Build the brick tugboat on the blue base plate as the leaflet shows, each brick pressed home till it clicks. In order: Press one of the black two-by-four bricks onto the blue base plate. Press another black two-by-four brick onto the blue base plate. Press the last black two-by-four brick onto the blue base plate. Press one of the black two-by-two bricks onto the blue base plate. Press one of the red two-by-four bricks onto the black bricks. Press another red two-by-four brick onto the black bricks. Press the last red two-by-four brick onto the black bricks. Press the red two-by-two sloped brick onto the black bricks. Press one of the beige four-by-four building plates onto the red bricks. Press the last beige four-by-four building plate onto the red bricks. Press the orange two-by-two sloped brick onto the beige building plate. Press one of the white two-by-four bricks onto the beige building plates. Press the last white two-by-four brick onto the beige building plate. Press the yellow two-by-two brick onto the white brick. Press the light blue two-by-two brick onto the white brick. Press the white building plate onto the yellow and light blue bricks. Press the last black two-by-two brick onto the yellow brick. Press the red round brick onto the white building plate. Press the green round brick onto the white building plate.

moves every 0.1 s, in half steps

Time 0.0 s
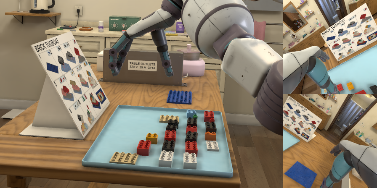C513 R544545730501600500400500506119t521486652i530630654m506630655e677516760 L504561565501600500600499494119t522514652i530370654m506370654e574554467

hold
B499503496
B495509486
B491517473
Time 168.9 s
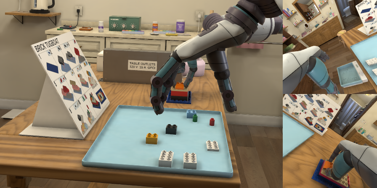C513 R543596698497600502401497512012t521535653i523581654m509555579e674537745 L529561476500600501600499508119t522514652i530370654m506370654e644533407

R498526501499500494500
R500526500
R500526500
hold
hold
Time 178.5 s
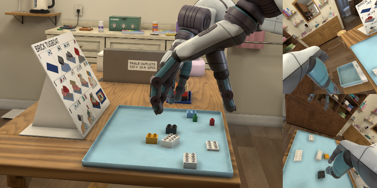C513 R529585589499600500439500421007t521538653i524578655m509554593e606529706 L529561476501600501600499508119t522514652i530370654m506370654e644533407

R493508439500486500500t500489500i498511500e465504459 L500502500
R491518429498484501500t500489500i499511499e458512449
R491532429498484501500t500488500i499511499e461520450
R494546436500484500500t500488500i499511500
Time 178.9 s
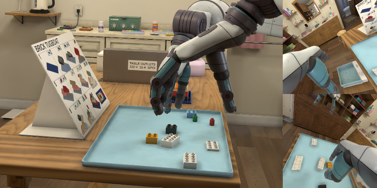C513 R527589574500600499448499415028t521525653i522592654m509554593e598532696 L529561476501600501600499508119t522514652i530370654m506370654e644533407

R496550453500484500500t500488500i499511500
R497552470498488501500i500508500
R498540486498492501500
R499530494498494501500
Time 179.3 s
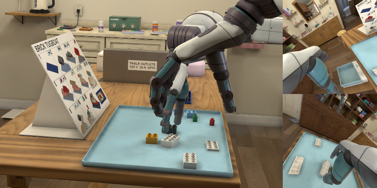C513 R526599567500600499456499410045t521513653i521603654m509554593e593540690 L529561476501600501600499508119t522514652i530370654m506370654e644533407

R499516498500496500500
hold
L500500500
hold
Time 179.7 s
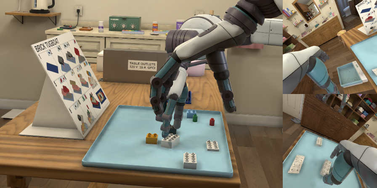C513 R526601567500600499458499409045t521513653i522603654m509554593e593541689 L529561476501600501600499508119t522514652i530370654m506370654e644533407

hold
R500510500e501498502
R499522498499500503500e500504500
R498528496
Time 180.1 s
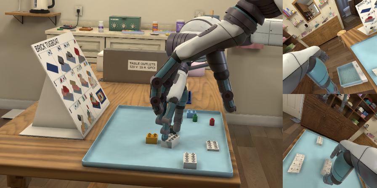C513 R526604566499600499458499409045t521513653i522603654m509554593e593542689 L529561476501600501600499508119t522514652i530370654m506370654e644533407

R499526498
R500522500
R500514500
R500508500
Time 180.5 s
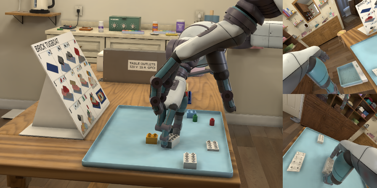C513 R526609566499600499458498409045t521513653i522603654m509554593e593544689 L529561476501600501600499508119t522514652i530370654m506370654e644533407

hold
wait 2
Rt501505500i500497500
Rt501508500i500494500
Rt500507500
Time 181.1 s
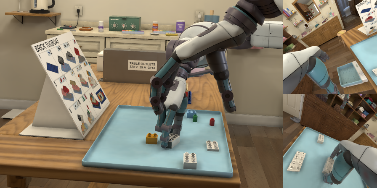C513 R526609566499600499458498409040t522517653i522601654m509554593e593545689 L529561476501600501600499508119t522514652i530370654m506370654e644533407

Ri500495500
Rt500507500i501492500m500500499
Rt501519498i502481498m500500496
Rt503530494i504471495
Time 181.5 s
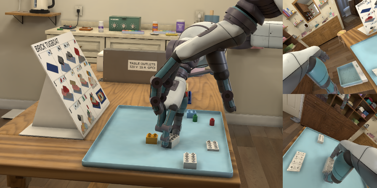C513 R526609566499600499458498409036t521519653i522598655m509554592e593545689 L529561476501600501600499508119t522514652i530370654m506370654e644533407

Rt503530493i504471494m500500496
R500494500t502532493i504468493m500500496
R500480500t502531493m500500496
R501464506500502500500m500500496
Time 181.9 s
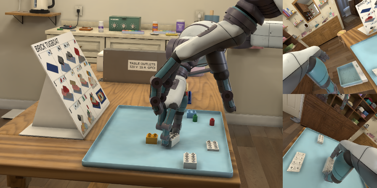C513 R526607566499600499458498409035t521520653i521598654m509554586e593544689 L529561476501600501600499508119t522514652i530370654m506370654e644533407

R501448517500506500500e510464515
R505440538500512500500m500500496
R509446566500520500500
R512458592499526498500m500500496e554466572
